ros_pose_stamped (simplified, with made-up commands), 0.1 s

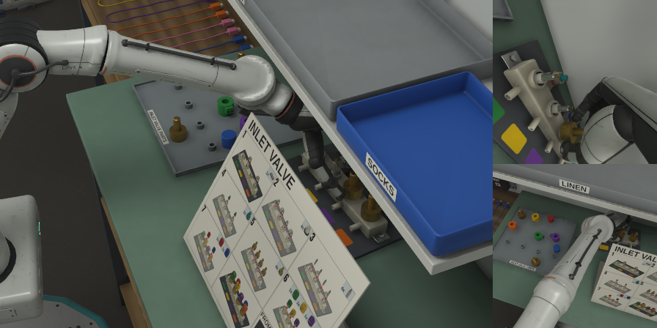R 820 -96 65, 21 -57 -79, 95 32 2, 25, tips 21 34 176, 22 99 178, 9 63 102, -14 57 93, -31 57 82. Base. Camera 407 -1131 1130, 14 72 -68, 98 -22 -3
pose: {position: {x: 0.8203, y: -0.0965, z: 0.0650}, orientation: {x: 0.554, y: 0.767, z: -0.180, w: 0.268}}
gripper: {position: 0.0254}
thumb: {thumb_x: 0.0208, thumb_y: 0.0342, thumb_z: 0.1762}
index: {index_x: 0.0215, index_y: 0.0988, index_z: 0.1781}
middle: {middle_x: 0.0092, middle_y: 0.0631, middle_z: 0.1016}
ring: {ring_x: -0.0144, ring_y: 0.0572, ring_z: 0.0926}
little: {little_x: -0.0308, little_y: 0.0568, little_z: 0.0820}
base: {forward: 0.0000, left: 0.0000, turn_left: 0.000}

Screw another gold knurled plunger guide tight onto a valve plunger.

pose: {position: {x: 0.8199, y: -0.0971, z: 0.0651}, orientation: {x: 0.554, y: 0.767, z: -0.180, w: 0.268}}
gripper: {position: 0.0219}
thumb: {thumb_x: 0.0218, thumb_y: 0.0367, thumb_z: 0.1762}
index: {index_x: 0.0215, index_y: 0.0953, index_z: 0.1781}
middle: {middle_x: 0.0083, middle_y: 0.0627, middle_z: 0.1044}
ring: {ring_x: -0.0144, ring_y: 0.0572, ring_z: 0.0929}
little: {little_x: -0.0300, little_y: 0.0563, little_z: 0.0839}
